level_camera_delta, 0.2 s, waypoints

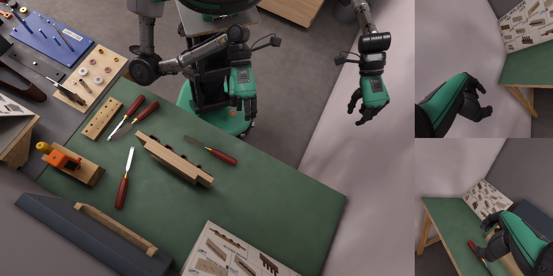R 153 690 339, 15 94 -31, 2 -32 -95, 44, tips 15 17 124, 24 76 125, 7 76 125, -10 40 66, -22 40 59. L 500 701 325, 5 97 -26, -19 26 95, 19, tips 15 -23 125, 15 -71 125, 6 -44 74, -10 -40 66, -22 -39 60. Base. Camera 1732, 3 94 33, 100 -4 0

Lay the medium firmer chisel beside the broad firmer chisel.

R460500479505518498501t500500500i500499500m500500500r500500499l500500500 L500500499t500500500i500500500m500500500r500500500l500500500 B500500500
